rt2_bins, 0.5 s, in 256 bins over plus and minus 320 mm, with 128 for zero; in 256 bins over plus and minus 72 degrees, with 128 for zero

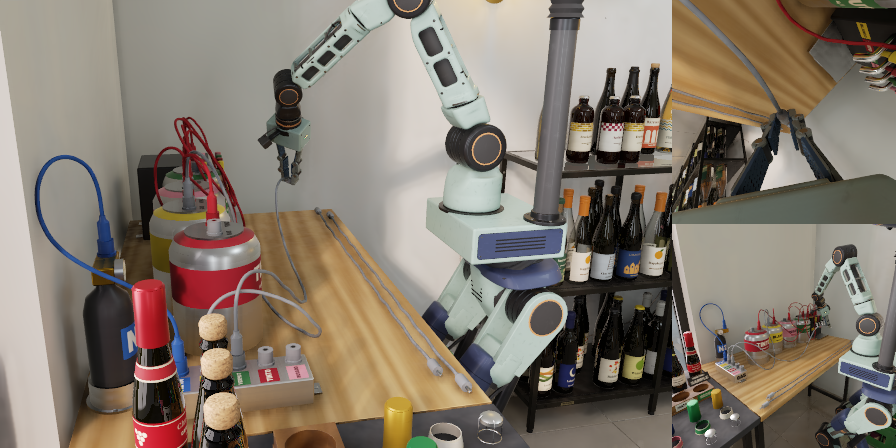R 404 -317 180, -9 -51 -85, 78 -57 26, 16. Base. Camera 671 1325 551, -22 -93 -29, -97 23 0

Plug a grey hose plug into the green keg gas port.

0 155 154 168 159 95 92 255 128 128 128
